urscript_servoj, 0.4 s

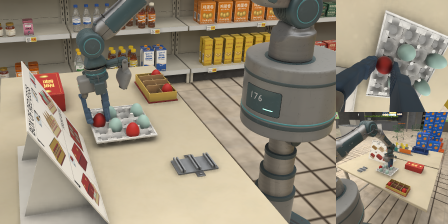R joints 22 64 67 0 57 -89, 644 -249 43, -13 5 -99, -91 39 14, 38. Torso joints 256. Base. Camera 1330 829 673, -60 -67 -43, -76 65 2
servoj([0.3859, 1.1123, 1.1667, 0.0018, 0.9941, -1.5515])
rq_move(148)
set_torso([0.256])
set_base([0.000, 0.000, 0.0000])

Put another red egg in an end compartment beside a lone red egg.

servoj([0.3855, 1.1086, 1.1624, 0.0012, 1.0035, -1.5507])
rq_move(162)
set_base([0.000, 0.000, -0.0001])
